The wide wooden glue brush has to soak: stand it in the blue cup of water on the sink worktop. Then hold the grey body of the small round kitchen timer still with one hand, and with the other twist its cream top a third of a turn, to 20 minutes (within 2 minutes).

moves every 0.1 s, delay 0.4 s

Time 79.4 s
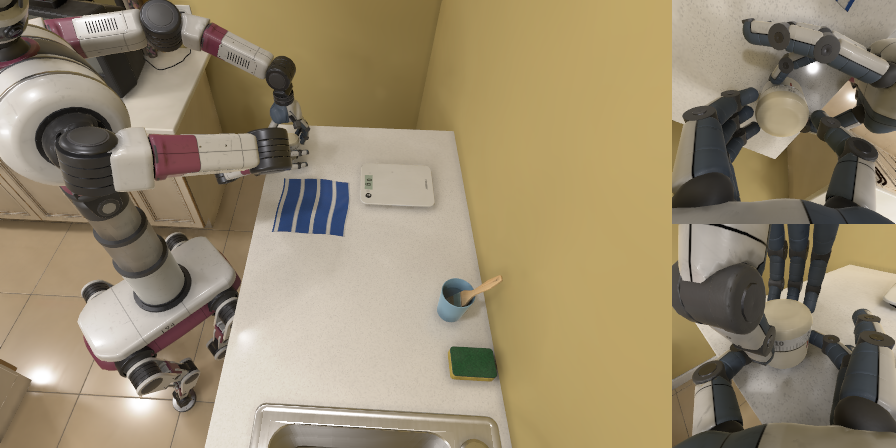C552 R462725500572523565568490428054t500462645i523581644m500534646r477578645e462657422 L463717503500600500409500459076t500546645i523457646m500452647r477457647e389630511

L500494500
L500488500
L500483500500501499500
L497478500500501497500
L495474499501500494500
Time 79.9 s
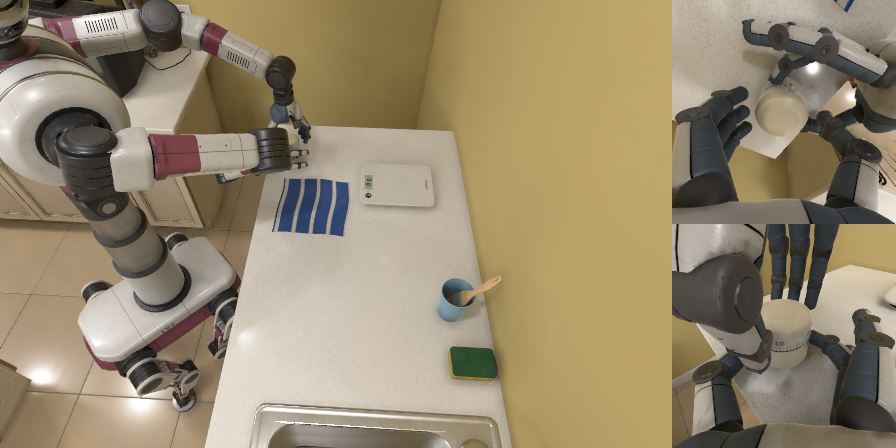C552 R462725500572523565568490428054t500462645i523581644m500534646r477578645e462657422 L463716502500600500409500459079t500549645i523452647m500452647r477453646e389629511

R501498500 L491472499502499491500e481466524
R501496498 L487471498502500488500
R504491493 L485471498502500486500
R507487485500499500500 L484472497502500485500
R513485473500498500500 L484477496502500487500
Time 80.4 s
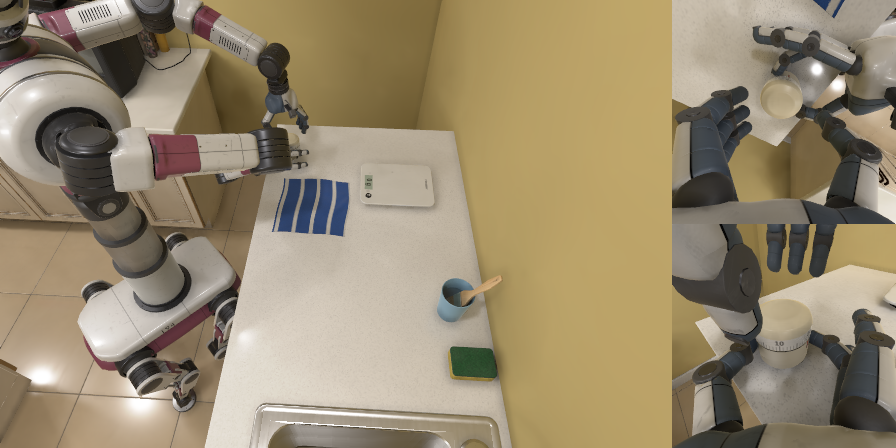C552 R462725500572523565568490428054t500462645i523581644m500534646r477578645e463657422 L461704502509600502409509460079t500549645i523452647m500452647r477453646e384617518

R518485463500497500500 L487481496502500489500
R522486456500497500500 L491487497501500492500e487482505
R523488452500497500500e520479452 L494492498501500495500
R524491450500497499500 L497496500
R525494449501497499500
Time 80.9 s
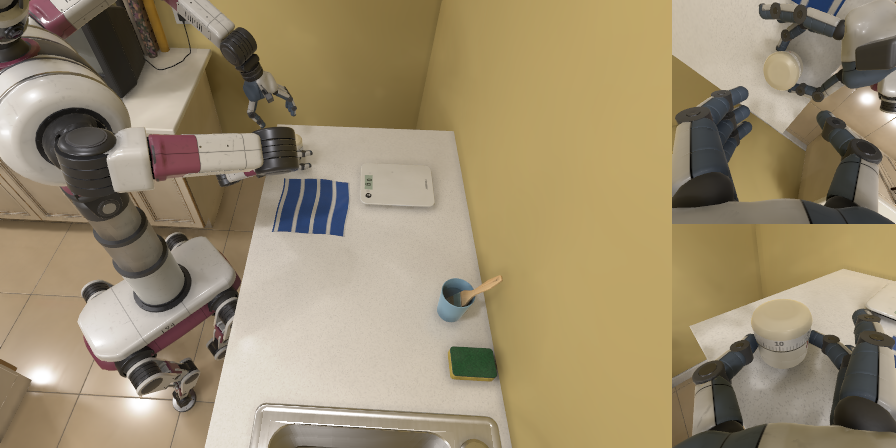C552 R467719490570523567570489430054t500462645i523581644m500534646r477578645e469650413 L454691501533594506414533460079t500549645i523452647m500452647r477453646e372597526

R525496449501498500500
R525498449500499500500
R524499449500499500500
R524500449500499500500
R524500449
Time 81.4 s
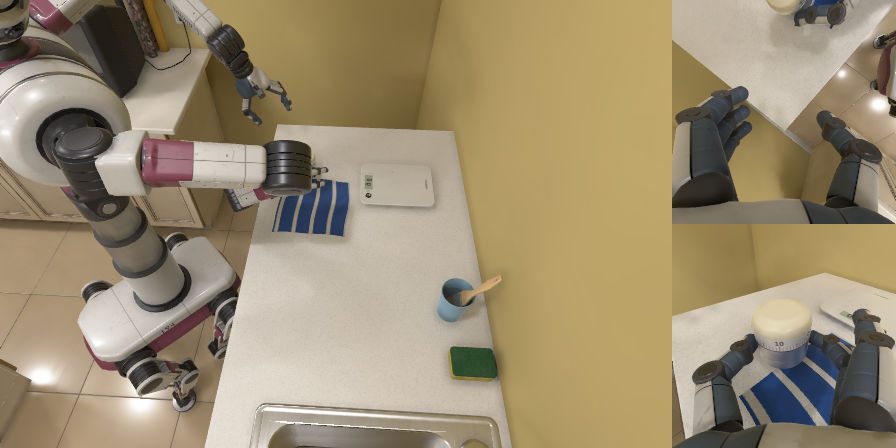C552 R479714464567523571574490434054t500462645i523581644m500534646r477578645e477640387 L453689501537593507416537461079t500549645i523452647m500452647r477453646e370594527

R524500449
R524499449
R524499449
R524499448500501499500
R524500448500502499500
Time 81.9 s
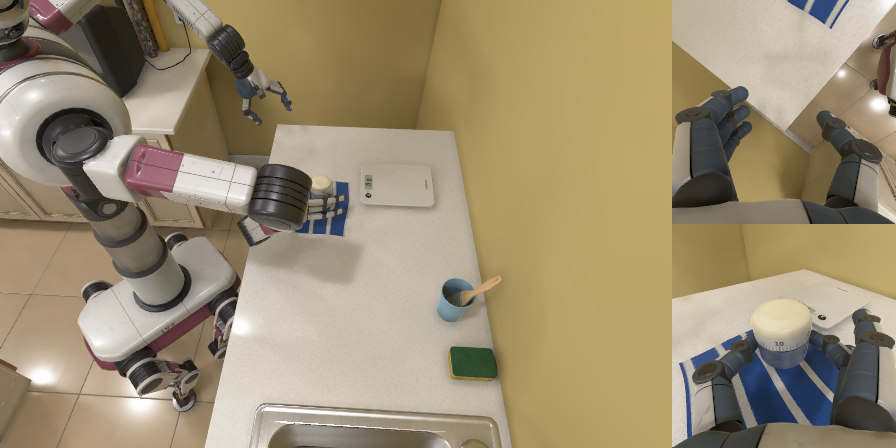C552 R491714437565523572575490435054t500462645i523581644m500534646r477578645e475632362 L453689501537593507416537461079t500549645i523452647m500452647r477453646e370594527

R524500449500503500500
R523500449500503500500
R523500449500503500500
R523500449500503500500
R523499449500504500500
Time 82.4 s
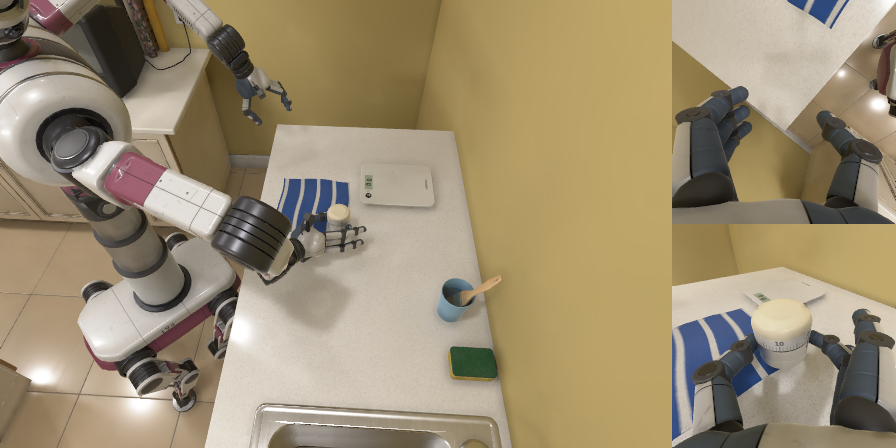C552 R504714410567523571574489434054t500462645i523581644m500534646r477578645e466627339 L453689501537593507416537461079t500549645i523452647m500452647r477453646e370594527

R523499449500505499500
R524499449500505499500
R524499449500505499500
R523499449500506500500
R523499449500507500500 L500500500
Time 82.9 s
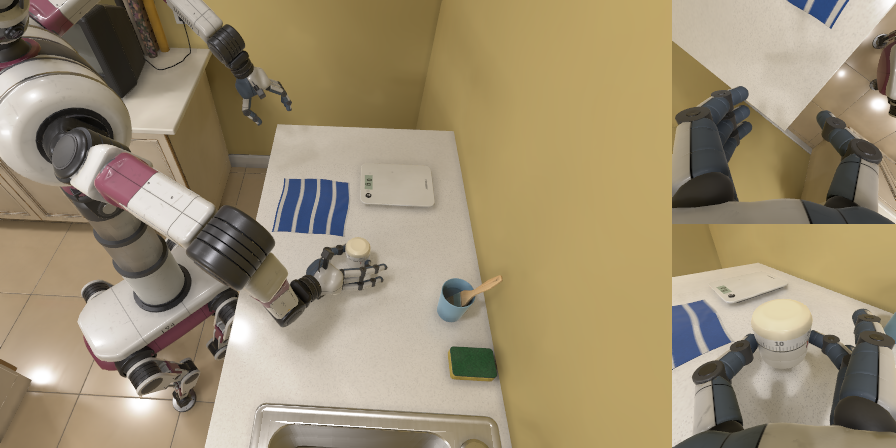C552 R515714383570523567570489430054t500462645i523581644m500534646r477578645e462623334 L453689501537593507416537461079t500549645i523452647m500452647r477453646e370594527

R523500449500507499500
R523501449500507499500
R522503449500507499500
R522505450500507500500
R522508451500508500500
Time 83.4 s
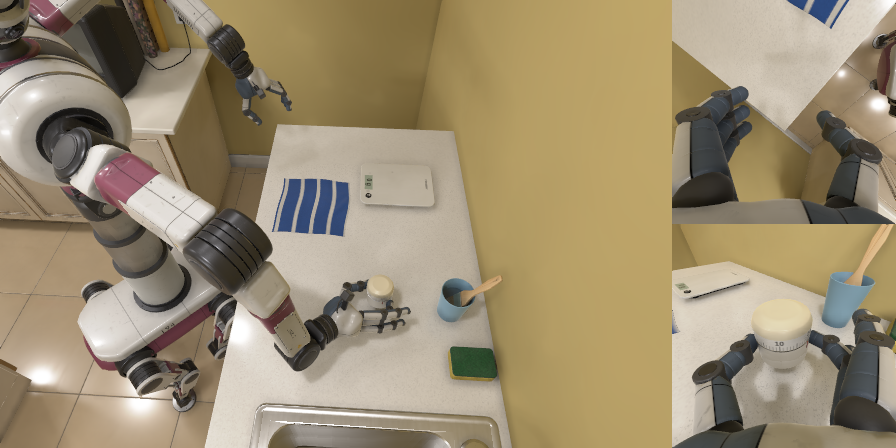C552 R527714357576523560564489424054t500462645i523581644m500534646r477578645e460625331 L453689501537593507416537461079t500549645i523452647m500452647r477453646e370594527

R522510450500508499500e454548463
R519513453500508499500
R515516465500507499500
R512514477499505500500
R507511487500503500500
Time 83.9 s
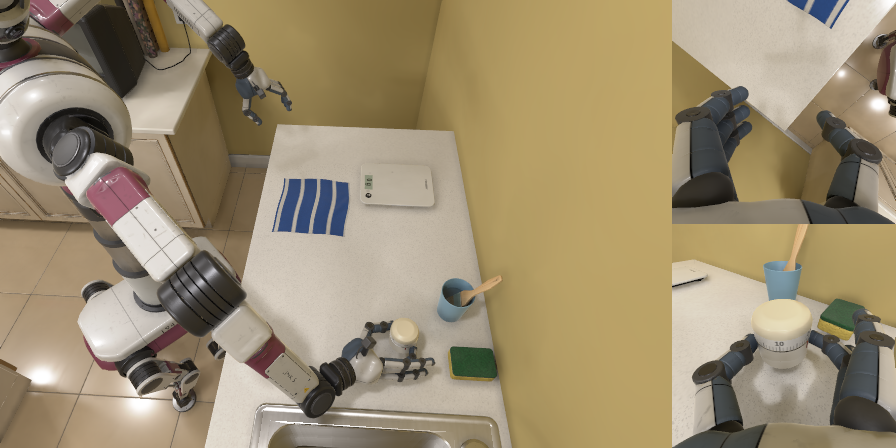C552 R538717330583523551554489417054t500462645i523581644m500534646r477578645e446640317 L453689501537593507416537461079t500549645i523452647m500452647r477453646e370594527

R503507493
R501504498
R501502500
hold
hold
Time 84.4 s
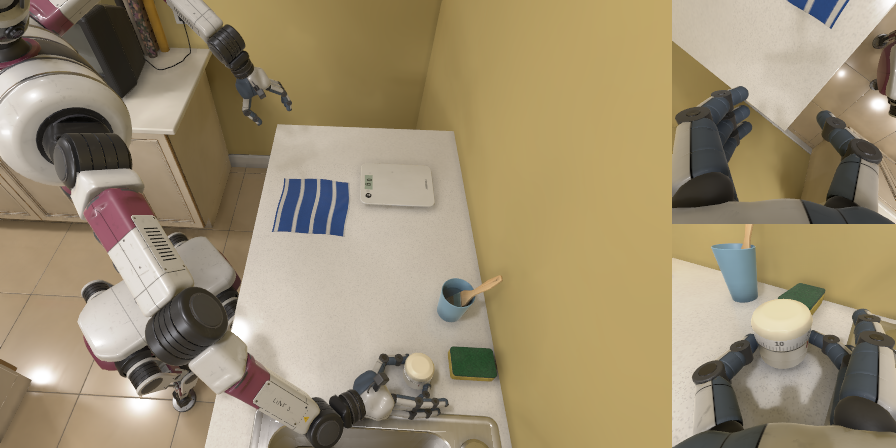C552 R543724318586522545548489413054t500462645i523581644m500534646r477579645e440657318 L453689501537593507416537461079t500549645i523452647m500452647r477453646e370594527

hold
R500501501t500513498m500481496
R500502501t500501500m500499500
Rt500498500m500501500
Rt500497500m500502500
R498501498t500496500m500502500
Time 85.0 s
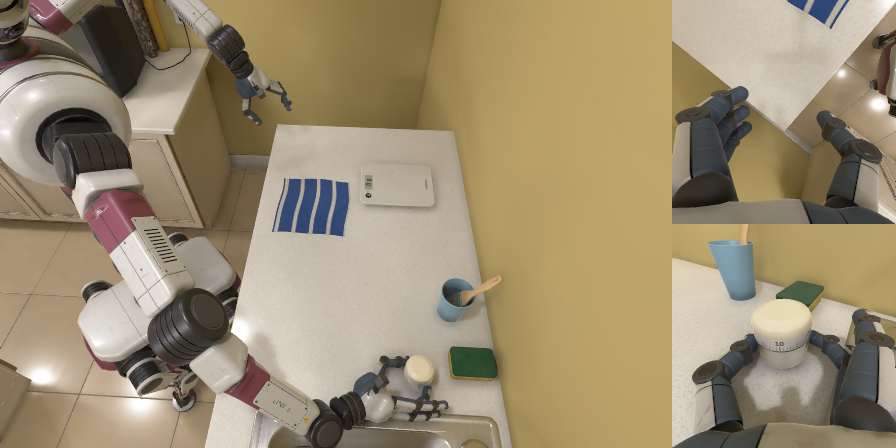C552 R543724318587522545548489413055t500462645i523581644m500534646r477579645e440658319 L453689501537593507416537461079t500549645i523452647m500452647r477453646e370594527

R495499497t500492500i500506497m500508500r500505497
R491497495t500489500i500512492m500512500r500512493
R487494493t500492500i500516489m500510500r500515492
R481490489i500514490r500519488
R476485487i500510492
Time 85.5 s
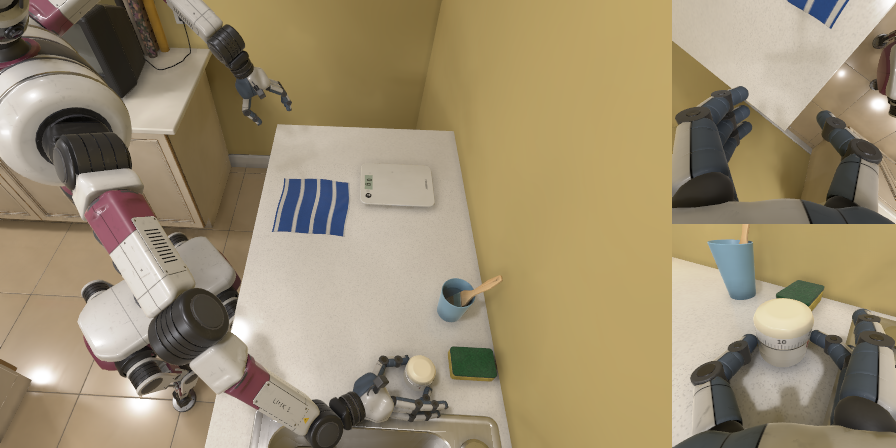C552 R542725318587522545548489413064t500457645i523583643m500539647r477579644e440658318 L453689501537593507416537461079t500549645i523452647m500452647r477453646e370594527

R474480486
R473478486i500502498r500504496e530456513
R474479488i500504496
R478479489i500504496
R484484491r500503498
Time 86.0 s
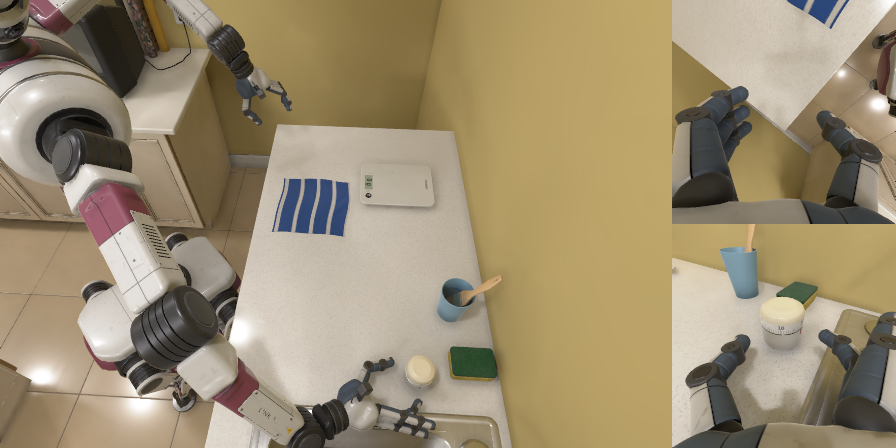C552 R532718312587523545548489413081t500450645i523599632m500549647r477600632e440643314 L453689501537593507416537461079t500549645i523452647m500452647r477453646e370594527

R490488494500500499500
R495494497r500503497
hold
Ri500504496
hold
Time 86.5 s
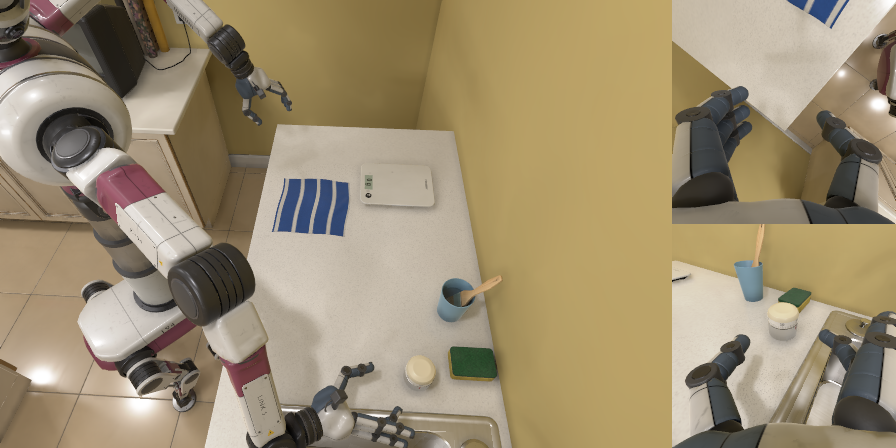C552 R522710307586523545548489413081t500450645i523598633m500549647r477601631e455632325 L453689501537593507416537461079t500549645i523452647m500452647r477453646e370594527

hold
hold
Ri500504496
hold
hold
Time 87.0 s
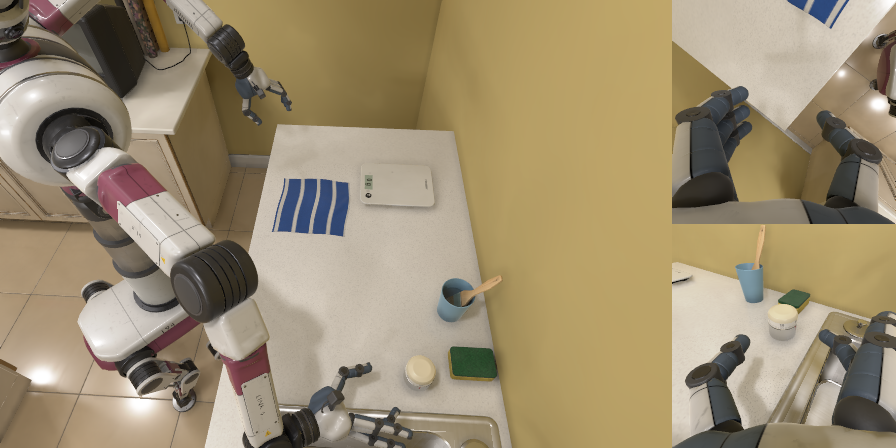C552 R522709307586522545548489413081t500450645i523597634m500549647r477603629e455632325 L453689501537593507416537461079t500549645i523452647m500452647r477453646e370594527

hold
Ri500504496
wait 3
Ri500504497
hold
hold
Ri500504496
hold
Ri500504497
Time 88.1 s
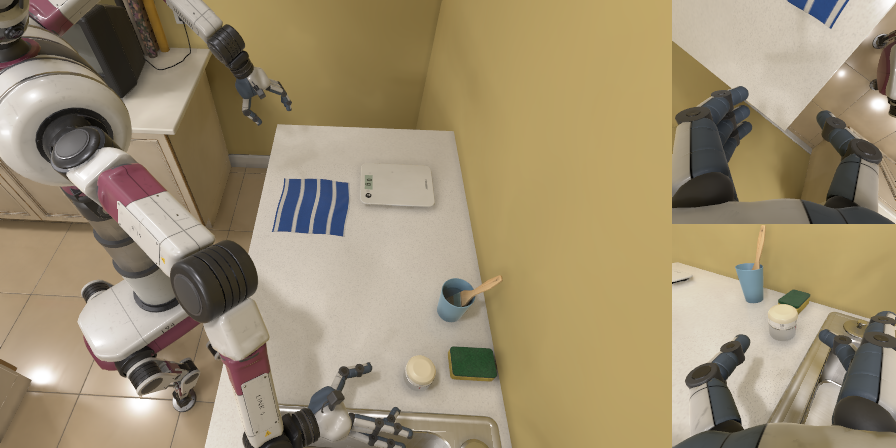C552 R522709307586523545548489413081t500450645i523598633m500549647r477603629e455632325 L453689501537593507416537461079t500549645i523452647m500452647r477453646e370594527

Ri500503498
Ri500504497
Ri500501499
done
